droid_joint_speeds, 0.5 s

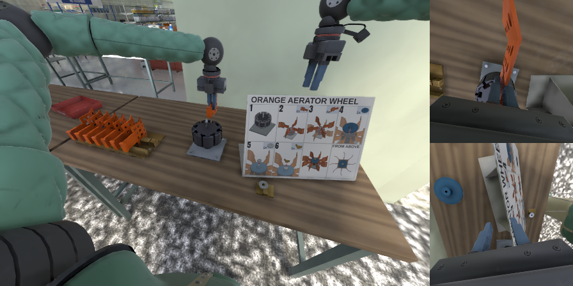R joints 126 38 -109 102 -57 94 -45, 709 -148 298, -14 -4 -99, -96 -25 15, 40. L joints 121 47 -114 113 109 -82 61, 705 203 170, -1 0 -100, 1 -100 0, 7. Torso joints 509. Base. Camera 143 24 475, 72 21 -67, 28 -96 0

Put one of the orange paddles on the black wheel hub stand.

[0.00, 0.00, 0.00, 0.00, 0.00, 0.00, 0.00, 0.64, -0.03, -0.02, -0.01, 0.00, -0.03, 0.03, 0.01, 1.00, -0.001, 0.000, 0.000, 0.000]
